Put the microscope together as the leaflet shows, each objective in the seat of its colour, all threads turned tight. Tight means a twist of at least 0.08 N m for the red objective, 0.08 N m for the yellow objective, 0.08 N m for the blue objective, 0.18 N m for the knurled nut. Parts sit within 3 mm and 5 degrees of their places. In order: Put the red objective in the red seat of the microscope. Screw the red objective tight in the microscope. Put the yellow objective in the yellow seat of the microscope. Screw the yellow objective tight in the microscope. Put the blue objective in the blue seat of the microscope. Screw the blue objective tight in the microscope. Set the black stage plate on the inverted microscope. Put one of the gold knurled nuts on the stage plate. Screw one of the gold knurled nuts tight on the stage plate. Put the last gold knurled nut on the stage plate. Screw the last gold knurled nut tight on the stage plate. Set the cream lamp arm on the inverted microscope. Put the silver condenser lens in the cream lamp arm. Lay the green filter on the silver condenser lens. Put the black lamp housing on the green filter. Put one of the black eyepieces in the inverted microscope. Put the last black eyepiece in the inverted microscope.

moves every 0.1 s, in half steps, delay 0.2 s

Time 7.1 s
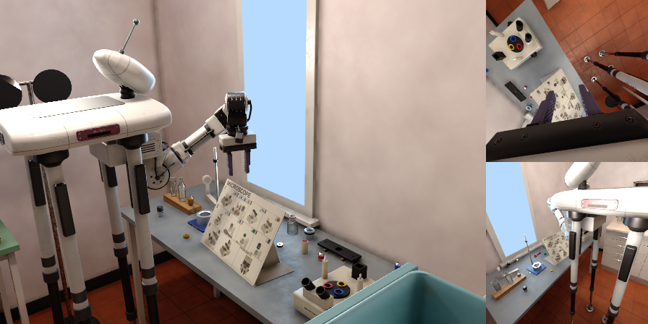C520 R495642631500600499406500467045e485614716

B528509510
B519506507
B510503503
hold
hold
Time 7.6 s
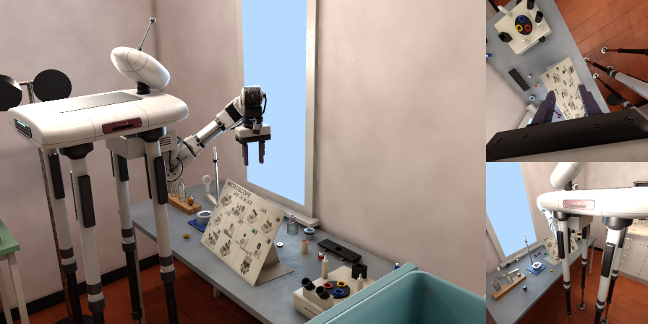C520 R504642646500600499407500464045e491614731

hold
hold
hold
E494508
E481526
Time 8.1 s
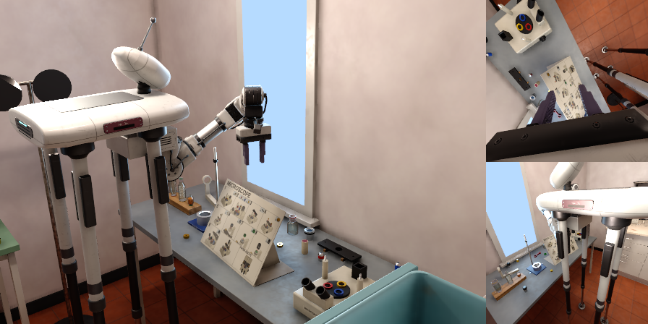C520 R503642646500600500407500464045e491614730

E469544
E467547
hold
hold
hold
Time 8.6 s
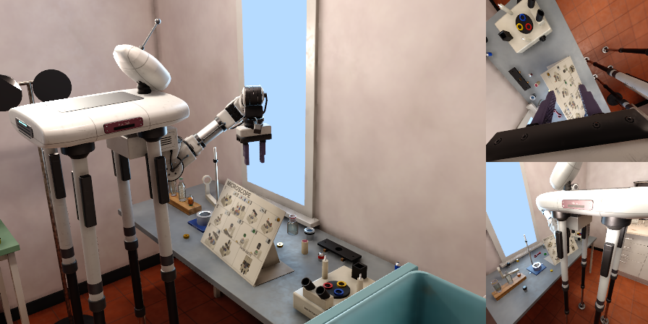C520 R504642646500600500407500464045e491614730

hold
hold
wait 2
R507508504500494500500
R517520508500484500505
R534540519503466500500e503516517
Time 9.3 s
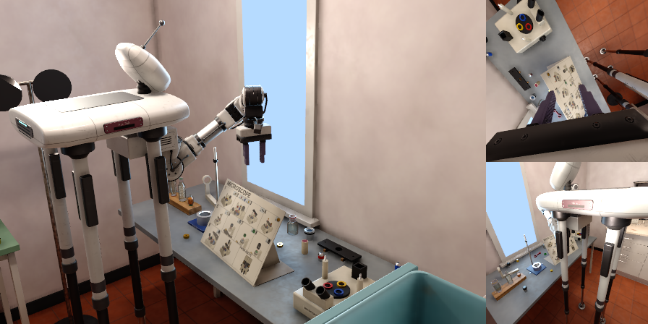C520 R504642646500600500407500464045e491614731

R548560528504450499500e514536520
R564580534506434497500e515540525
R571594539506424497500
R574600541506418497500
R574602541506418494500e503524523
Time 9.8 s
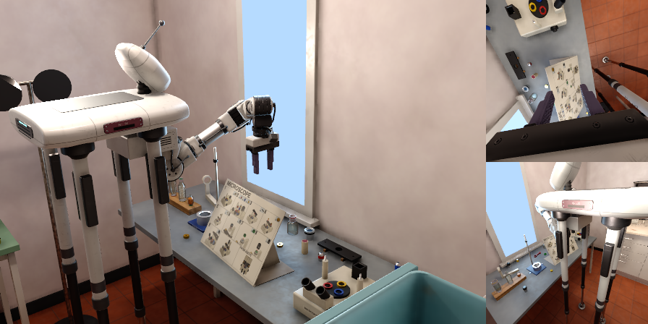C520 R517658653500600503433503426050e493621736

R574602541506418494500e516548518
R574602541504418493500e520554514
R574600541506418491500e516546510
R574600541506418491500e511532503
R574600541504418490500e513532498
